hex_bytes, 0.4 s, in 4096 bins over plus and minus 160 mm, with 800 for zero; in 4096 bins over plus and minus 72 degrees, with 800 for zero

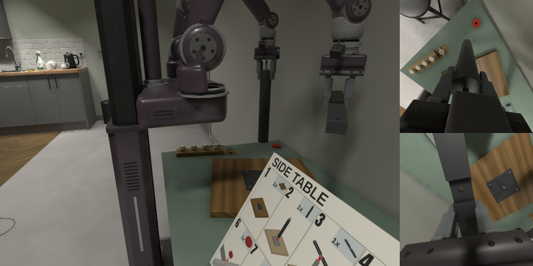R 353 144 639, -2 100 0, -89 -2 46, 34. L 285 117 1100, 0 100 0, 78 0 -62, 47. Base. Camera 478, -1 32 95, 100 4 0

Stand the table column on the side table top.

8068027FF800800800BE941298C72E800804491988800800800
